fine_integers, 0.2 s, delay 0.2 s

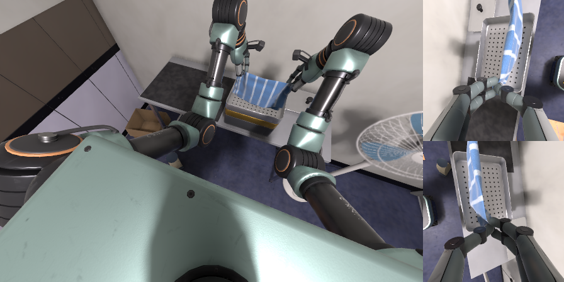R 645 -98 1137, 39 22 -89, 92 -9 38, 0, tips 0 -8 144, 12 1 146, -12 2 146. L 645 98 1139, 40 -22 -89, -92 -10 -38, 0, tips 0 8 144, 12 0 145, -12 -2 145. Base. Camera 114 24 1521, 42 17 -89, 37 -93 0
64459,-9777,113675,21334,20410,6749,0,0,-795,14364,1152,73,14581,-1151,215,14569,64504,9783,113930,-21440,20239,-6899,0,0,814,14362,1151,-34,14486,-1151,-209,14483,0,0,0

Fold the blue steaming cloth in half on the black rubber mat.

64394,-9755,117804,21329,20399,6762,0,0,1586,12962,1151,-1963,13446,-1151,-1688,13466,64436,9831,118068,-21435,20229,-6909,0,0,-1465,13019,1151,1801,13391,-1151,1563,13474,8,16,0
